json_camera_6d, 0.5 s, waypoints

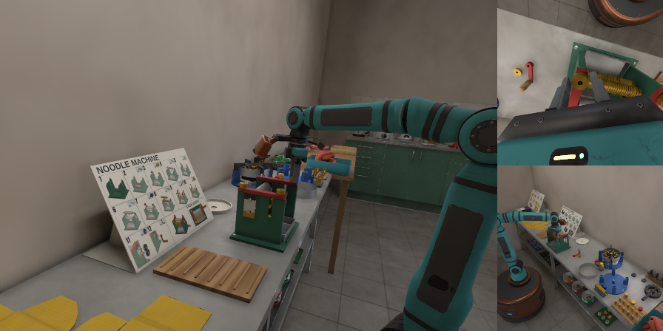R 170 47 1074, -9 97 22, 11 22 -97, 37. Base. Camera 455, 8 -97 -21
{"arm": {"position": [0.170, 0.047, 1.074], "rotation": [0.990, 0.059, 0.127, 0.111, 0.224, -0.968], "gripper": 0.037}, "base": [0.000, 0.000, 0.000]}

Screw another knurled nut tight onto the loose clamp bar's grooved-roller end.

{"arm": {"position": [0.170, 0.047, 1.075], "rotation": [0.945, 0.008, 0.327, 0.316, 0.232, -0.920], "gripper": 0.019}, "base": [0.000, 0.000, 0.000]}
